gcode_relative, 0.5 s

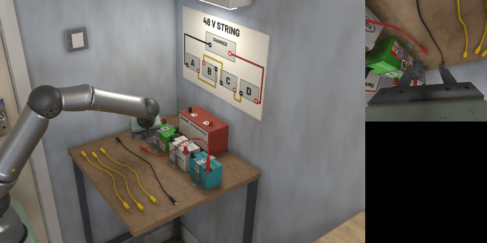R 627 75 892, 16 58 -80, -96 26 0, 66. Camera -4 -1161 1722, 48 73 -49, 83 -56 -1

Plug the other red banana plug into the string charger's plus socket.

G91 G1 X1.7 Y3.5 Z-6.9 A1.0 B-0.2 C-0.1 S51.8
